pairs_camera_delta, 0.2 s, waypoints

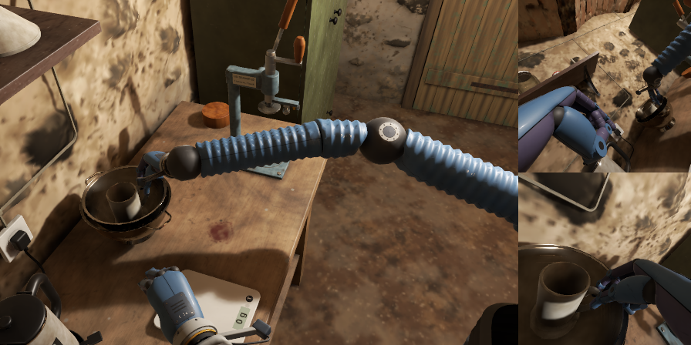R -312 42 1226, -38 65 66, -45 -75 49, 5, tips 16 32 145, 25 50 143, 6 54 142, -9 35 58. L -166 202 768, -42 13 90, 41 91 6, 0, tips 22 -47 90, 16 -42 142, 7 -34 81, -8 -31 71. Camera 1864, 1 -74 -68

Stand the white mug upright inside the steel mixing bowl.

R: position x=-1 y=+1 z=+0 rotation rx=+1.0 ry=+0.5 rz=-0.6 grip=-5 thumb thumb_x=+0 thumb_y=-1 thumb_z=+0 index index_x=-1 index_y=+1 index_z=+0 middle middle_x=+0 middle_y=+1 middle_z=+0 ring ring_x=+0 ring_y=+0 ring_z=+0 | L: position x=-1 y=-1 z=+0 rotation rx=-0.1 ry=+0.8 rz=+0.4 thumb thumb_x=+0 thumb_y=+0 thumb_z=+0 index index_x=+0 index_y=+0 index_z=+0 middle middle_x=+0 middle_y=+0 middle_z=+0 ring ring_x=+0 ring_y=+0 ring_z=+0
